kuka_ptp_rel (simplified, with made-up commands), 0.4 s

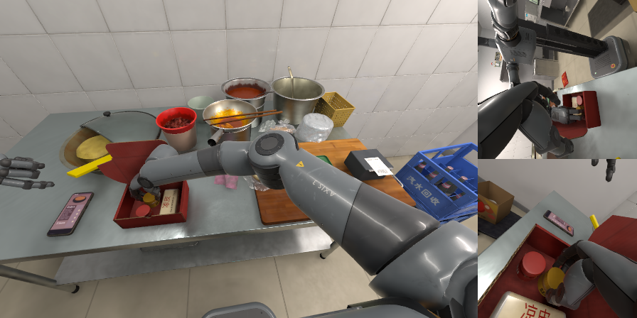R joints 86 0 -96 58 100 -30 -8, 533 269 48, 0 1 -100, 20 98 1, 38, tips 16 19 123, 26 73 124, 6 74 125, -14 43 57. L joints 34 76 -12 62 127 -114 -145, 515 480 245, 45 -47 -76, 72 70 -1, 47, tips 16 -3 123, 27 -89 125, 6 -44 75, -13 -40 66. Torso joints 671. Base. Head -8 46. Camera 130 -11 627, 69 -10 -72, -14 -99 0

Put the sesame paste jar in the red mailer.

R: PTP_REL {A1 -0.01, A2 -0.04, A3 0.02, A4 -0.07, A5 0.02, A6 -0.03, A7 -0.05}
R: GRIP(23.5)
L: PTP_REL {A1 0.04, A2 -0.03, A3 -0.02, A4 -0.06, A5 -0.03, A6 -0.03, A7 -0.02}
L: GRIP(68.9)
L: SET_thumb({thumb_x 0.1, thumb_y 10.2, thumb_z -0.4})
L: SET_index({index_x 1.1, index_y -12.9, index_z -0.5})
L: SET_middle({middle_x 0.0, middle_y -24.4, middle_z 39.5})
